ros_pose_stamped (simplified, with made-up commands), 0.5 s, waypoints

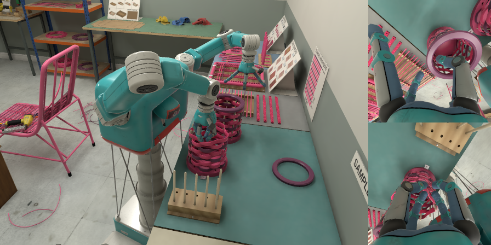R 339 -99 241, 0 1 -100, -100 10 0, 17, tips 0 -15 123, 15 0 123, 0 15 123, -15 0 124. L 352 348 281, 1 -1 -100, 28 -96 1, 39, tips 0 26 123, 95 0 110, 0 -26 123, -95 0 109. Base. Camera 680 -919 880, -39 74 -54, 88 47 2
right_pose: {position: {x: 0.3388, y: -0.0985, z: 0.2410}, orientation: {x: -0.672, y: 0.741, z: 0.003, w: 0.001}}
right_gripper: {position: 0.0172}
right_thumb: {thumb_x: 0.0000, thumb_y: -0.0154, thumb_z: 0.1232}
right_index: {index_x: 0.0152, index_y: 0.0000, index_z: 0.1232}
right_middle: {middle_x: 0.0000, middle_y: 0.0152, middle_z: 0.1233}
right_ring: {ring_x: -0.0150, ring_y: 0.0000, ring_z: 0.1235}
left_pose: {position: {x: 0.3518, y: 0.3476, z: 0.2814}, orientation: {x: 0.990, y: 0.140, z: 0.003, w: 0.003}}
left_gripper: {position: 0.0392}
left_thumb: {thumb_x: 0.0000, thumb_y: 0.0262, thumb_z: 0.1233}
left_index: {index_x: 0.0949, index_y: 0.0000, index_z: 0.1098}
left_middle: {middle_x: 0.0000, middle_y: -0.0265, middle_z: 0.1234}
left_ring: {ring_x: -0.0952, ring_y: 0.0000, ring_z: 0.1095}
base: {forward: 0.0000, left: 0.0000, turn_left: 0.000}

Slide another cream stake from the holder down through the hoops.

right_pose: {position: {x: 0.4453, y: -0.1887, z: 0.2257}, orientation: {x: -0.672, y: 0.741, z: 0.001, w: 0.001}}
right_gripper: {position: 0.0178}
right_thumb: {thumb_x: 0.0000, thumb_y: -0.0158, thumb_z: 0.1233}
right_middle: {middle_x: 0.0000, middle_y: 0.0158, middle_z: 0.1233}
right_ring: {ring_x: -0.0156, ring_y: 0.0000, ring_z: 0.1236}
left_pose: {position: {x: 0.3519, y: 0.3476, z: 0.2813}, orientation: {x: 0.990, y: 0.140, z: 0.003, w: 0.003}}
left_gripper: {position: 0.0397}
left_thumb: {thumb_x: 0.0000, thumb_y: 0.0269, thumb_z: 0.1237}
left_index: {index_x: 0.0966, index_y: 0.0000, index_z: 0.1082}
left_middle: {middle_x: 0.0000, middle_y: -0.0264, middle_z: 0.1235}
left_ring: {ring_x: -0.0973, ring_y: 0.0000, ring_z: 0.1074}
